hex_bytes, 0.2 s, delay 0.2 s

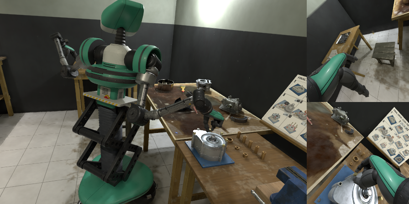R 313 479 820, 6 100 4, 92 -7 39, 5, tips 15 32 124, 17 61 126, 6 45 70, -10 42 62, -21 41 55. L -685 355 1648, 0 100 0, -50 0 -86, 96, tips 15 12 123, 21 -106 124, 4 -106 125, -13 -107 122, -28 -104 102. Base. Camera 581, 2 39 92, 100 -6 0

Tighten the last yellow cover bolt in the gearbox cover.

800800800800800800FF38198347FB7F97D17FB800800800800800800800800800800800800800800800000800800800800800800800800800800800800800800800800800800
